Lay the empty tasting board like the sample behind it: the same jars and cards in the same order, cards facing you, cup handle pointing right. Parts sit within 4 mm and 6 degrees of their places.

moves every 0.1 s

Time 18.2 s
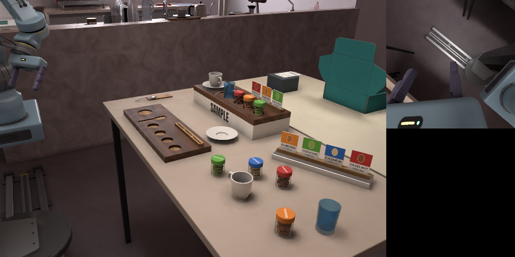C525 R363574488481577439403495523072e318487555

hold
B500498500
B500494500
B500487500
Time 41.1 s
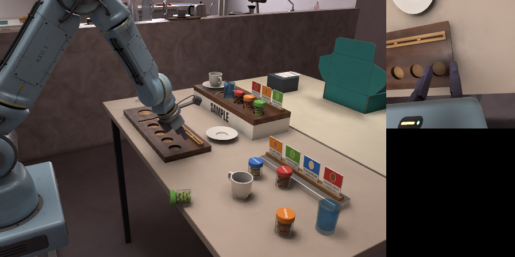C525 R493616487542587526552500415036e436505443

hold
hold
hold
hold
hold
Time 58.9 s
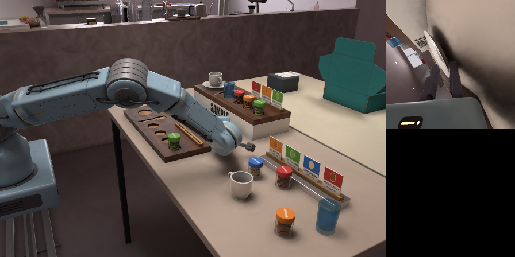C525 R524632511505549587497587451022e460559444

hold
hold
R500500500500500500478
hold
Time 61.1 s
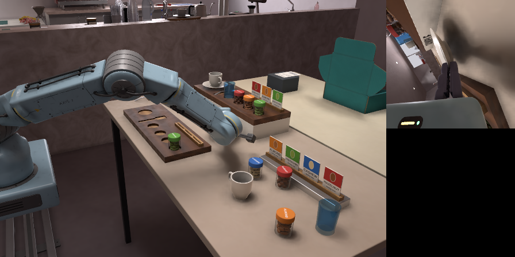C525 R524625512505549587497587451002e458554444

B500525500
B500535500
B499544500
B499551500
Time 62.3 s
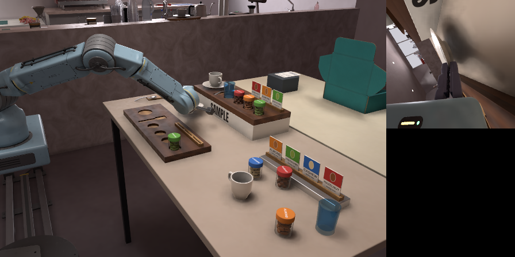C525 R493625574505550587497587450002e427554505

B500545501
B500537500
B499527500
B500517500
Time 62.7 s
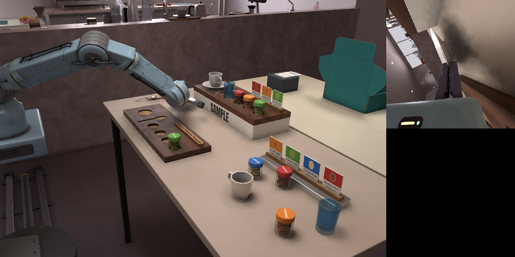C525 R485625589505550587497587450002e419554520

B500508500
hold
hold
hold
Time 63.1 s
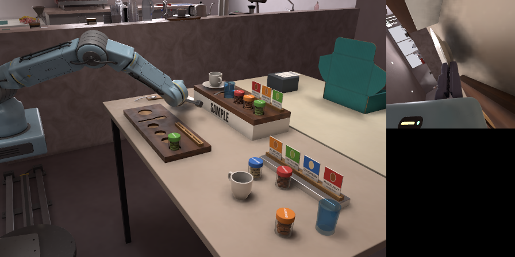C525 R484625590505550587497587450002e418554522

hold
hold
hold
hold
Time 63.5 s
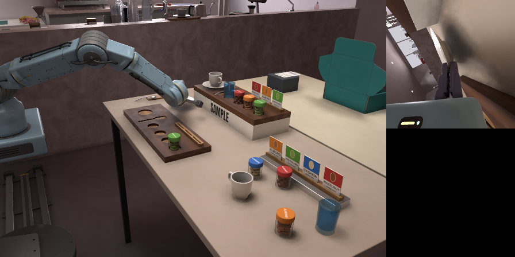C525 R484625590505550587497587450002e418554522

R490497492
R478494484
R467490476
R462490472500499500500
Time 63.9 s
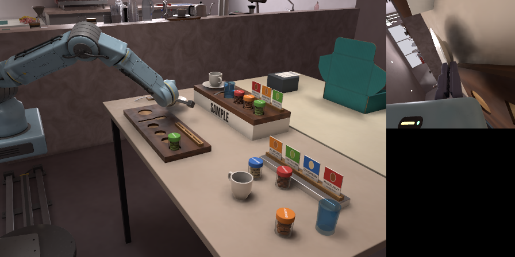C525 R476623584505550587497587450002e414547515

R459491469e479473468
R458493468e477475468
R458494469500499500500e477478470
R459495470e477480473
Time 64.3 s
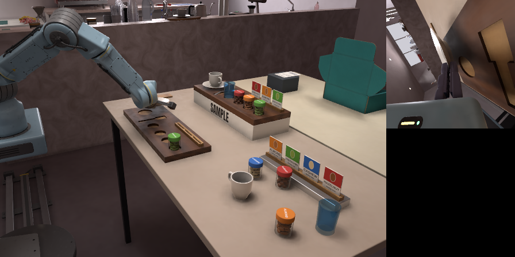C525 R456619569505550587498587450002e404535502

R466496475500499501500e480484479
R475497482e486490485
R486498491
hold
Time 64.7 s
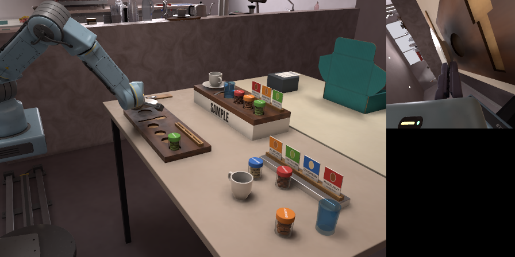C525 R447618562504550586498587450002e398530495

hold
hold
R500500499
hold
R501500499
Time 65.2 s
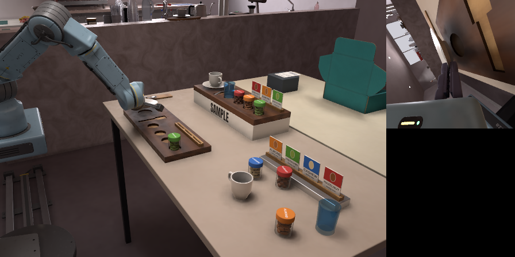C525 R447618562503550586498587450002e398530495

R501500499
hold
hold
R502508501
R503516502
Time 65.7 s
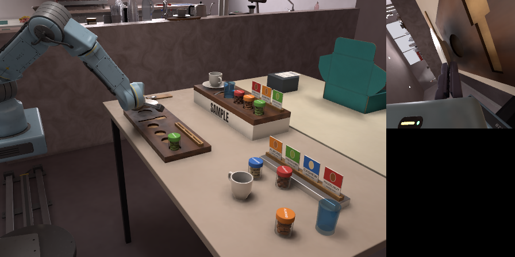C525 R447620562503550586498586450002e399531495

R503517501
R501513500500500500510
R500510500500500500508
R500508499
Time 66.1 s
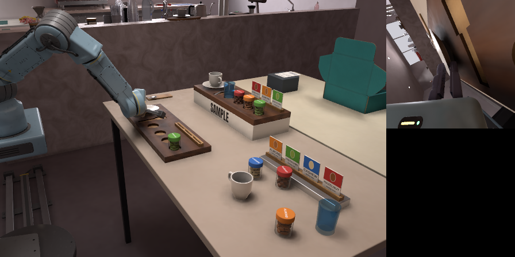C525 R448626562503550586498587450014e402536494

hold
hold
hold
hold
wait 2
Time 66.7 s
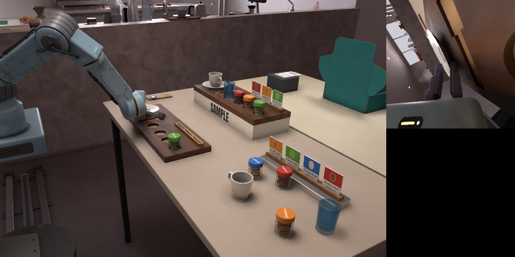C525 R448627562503550586498587450014e402537494

R500499501
hold
hold
hold
R500500493
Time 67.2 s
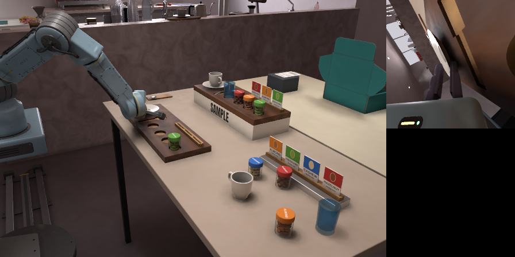C525 R448627562503550586498587450014e402537494

R499499486
R499489485
R499480491499500498500
R498482506496502493500e486480502
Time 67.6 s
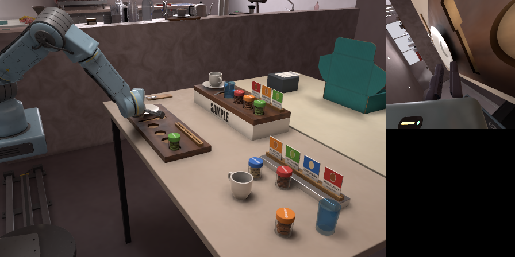C525 R448622557504551586499586449014e399533492

R496489521493504488500
R495496529491505485500
R495499528490505485500
R496501520492504489500
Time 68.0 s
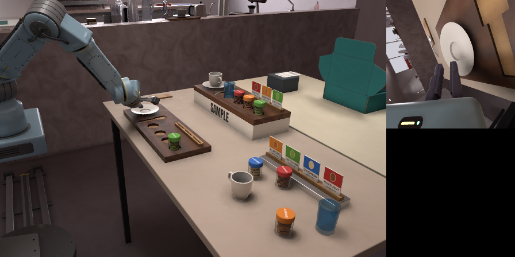C525 R446619568521558579512578439014e395527494

R497500513495503494500
R499500509497502496500e501512485
R499500509497501495500
R497500508497501496500e502511489
